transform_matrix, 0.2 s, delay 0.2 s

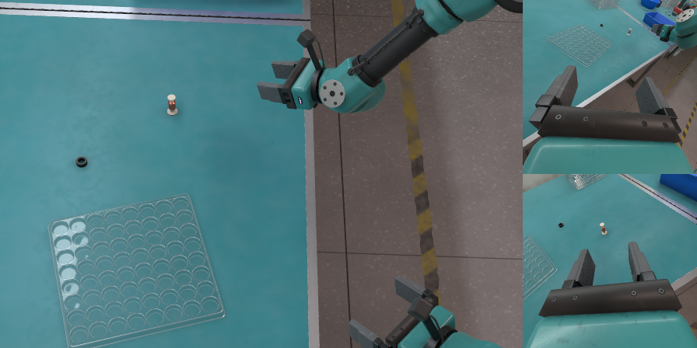R 800 -217 167, 94 -7 -32, -7 -100 3, 55. L 439 253 254, 89 -39 -22, -38 -92 6, 94. Camera 384 959 1379, 22 -60 -77, -92 -38 4
right matrix: 0.323 -0.070 0.944 0.800 0.001 -0.997 -0.075 -0.217 0.946 0.026 -0.322 0.167; gripper: 0.055
left matrix: 0.229 -0.384 0.894 0.439 -0.035 -0.921 -0.387 0.253 0.973 0.058 -0.225 0.254; gripper: 0.094

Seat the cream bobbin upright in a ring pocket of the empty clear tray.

right matrix: 0.380 -0.096 0.920 0.881 -0.024 -0.995 -0.094 -0.196 0.925 0.014 -0.381 0.126; gripper: 0.051
